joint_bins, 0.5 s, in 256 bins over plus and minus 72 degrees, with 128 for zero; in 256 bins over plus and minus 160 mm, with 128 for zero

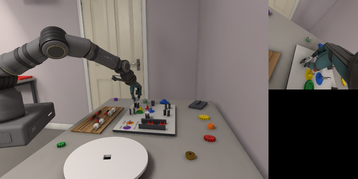R joints 16 61 53 78 -53 29 5, 599 222 65, 0 0 -100, 76 65 0, 9, tips 13 24 104, 13 53 105, 6 37 53. Torso joints 582. Base. Camera 502 -658 319, 10 97 -22, 99 -11 -5

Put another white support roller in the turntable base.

127 130 127 127 128 127 127 0 128 128 128 128 128 128 128 128 128 128 128 128 128
